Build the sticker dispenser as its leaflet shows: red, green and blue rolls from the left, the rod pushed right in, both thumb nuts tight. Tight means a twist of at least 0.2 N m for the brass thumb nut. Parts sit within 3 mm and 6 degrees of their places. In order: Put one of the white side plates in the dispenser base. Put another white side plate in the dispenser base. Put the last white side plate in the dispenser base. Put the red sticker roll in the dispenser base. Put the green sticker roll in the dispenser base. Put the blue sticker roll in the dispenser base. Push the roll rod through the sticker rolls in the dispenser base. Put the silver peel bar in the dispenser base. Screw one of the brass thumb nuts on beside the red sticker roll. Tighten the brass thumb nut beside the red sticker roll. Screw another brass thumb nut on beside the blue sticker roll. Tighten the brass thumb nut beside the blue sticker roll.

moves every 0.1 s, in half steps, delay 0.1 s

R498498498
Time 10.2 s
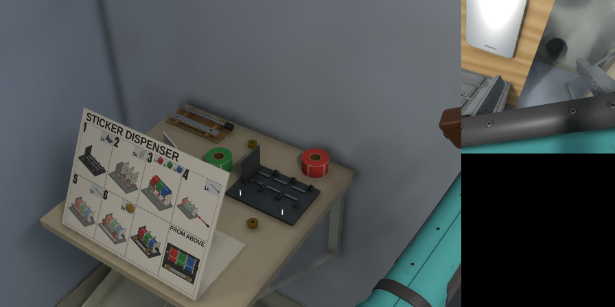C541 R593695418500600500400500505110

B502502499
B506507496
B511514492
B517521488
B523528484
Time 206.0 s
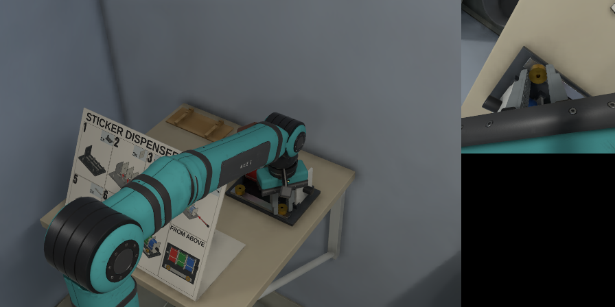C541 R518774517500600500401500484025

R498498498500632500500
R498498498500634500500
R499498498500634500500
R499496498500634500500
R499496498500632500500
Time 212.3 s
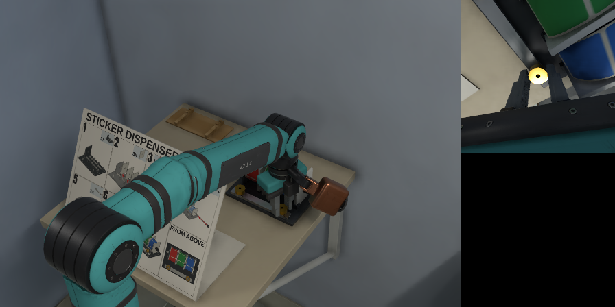C541 R518774517500600501584500554035

hold
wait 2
R498486499
R499470497
R499442497
R499418502
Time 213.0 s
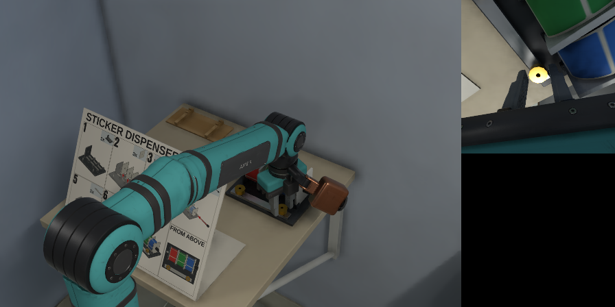C541 R518773517500600500585500553032

R493394515
R483380534
R470382568
R457394596500498500538
R454414605
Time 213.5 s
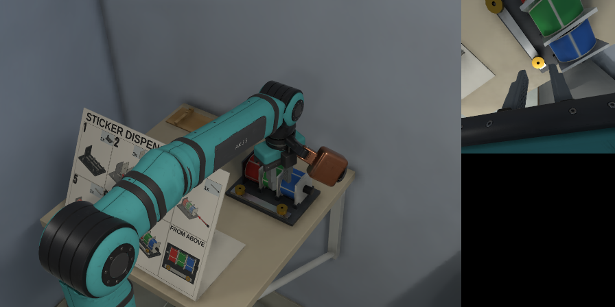C541 R516753521500600501585500553032

R456430597
R466448573
R476464549
R488480526
hold
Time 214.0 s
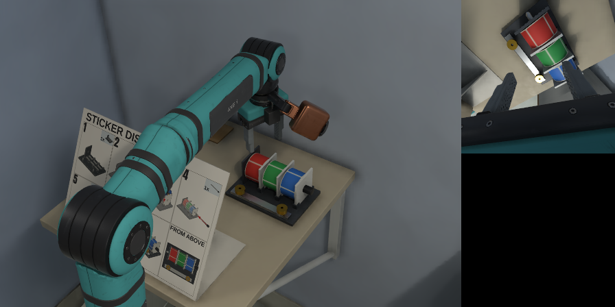C541 R509739539500600500584500554070

hold
hold
R498498499
hold
hold
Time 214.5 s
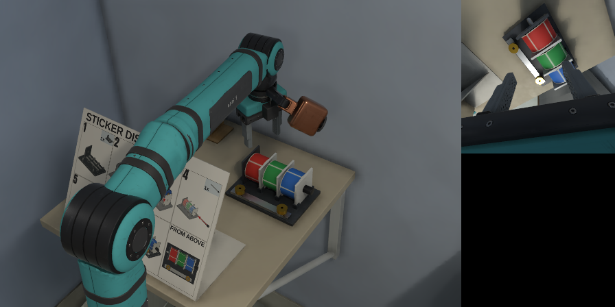C541 R508738541500600501584500554070

hold
hold
hold
hold
hold
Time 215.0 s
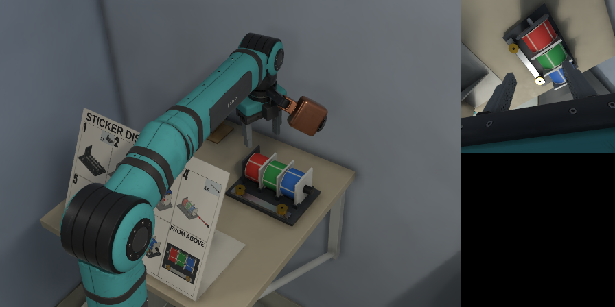C541 R508738541500600501584500554070

done
